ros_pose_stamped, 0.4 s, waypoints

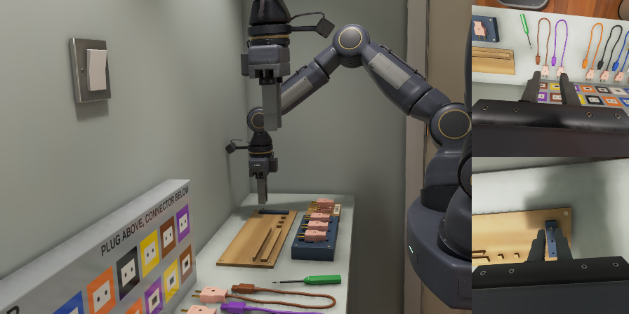R 546 -256 52, -1 1 -100, 1 -100 -1, 15. L 413 269 327, -1 0 -100, 0 100 0, 30. Base. Camera 269 1054 417, 25 -95 -18, -97 -25 -5
right_pose: {position: {x: 0.5457, y: -0.2557, z: 0.0520}, orientation: {x: -1.000, y: -0.004, z: 0.004, w: 0.003}}
right_gripper: {position: 0.0150}
left_pose: {position: {x: 0.4128, y: 0.2685, z: 0.3265}, orientation: {x: 0.000, y: -1.000, z: 0.001, w: 0.003}}
left_gripper: {position: 0.0297}
base: {forward: 0.0000, left: 0.0000, turn_left: 0.000}

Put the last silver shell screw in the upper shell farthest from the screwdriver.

right_pose: {position: {x: 0.5465, y: -0.2565, z: 0.0445}, orientation: {x: -1.000, y: -0.003, z: 0.002, w: 0.001}}
left_pose: {position: {x: 0.4128, y: 0.2688, z: 0.3265}, orientation: {x: 0.000, y: -1.000, z: 0.002, w: 0.003}}
